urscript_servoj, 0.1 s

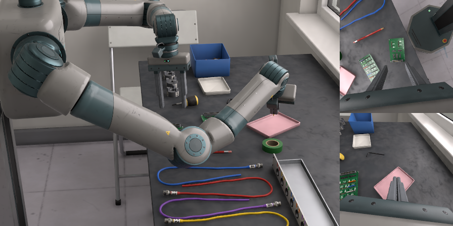R joints 55 9 -38 73 60 -77 150, 780 35 67, 26 62 -74, 92 -40 0, 1. L joints 75 35 -77 131 -101 94 -18, 457 97 84, 6 -13 -99, -93 35 -10, 64. Torso joints 616. Camera 219 -1539 902, 12 88 -46, 99 -14 -1
servoj([0.9657, 0.1653, -0.6561, 1.2685, 1.0502, -1.3391, 2.6238]) # right
rq_move(253) # right
servoj([1.3018, 0.6189, -1.3408, 2.2928, -1.7637, 1.6431, -0.3126]) # left
rq_move(128) # left
set_torso([0.616])

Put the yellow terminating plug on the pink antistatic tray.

servoj([0.9456, 0.1656, -0.6802, 1.2393, 1.0529, -1.2905, 2.5986]) # right
rq_move(255) # right
servoj([1.2485, 0.7915, -1.2371, 2.3698, -1.7861, 1.4891, -0.3375]) # left
set_torso([0.614])
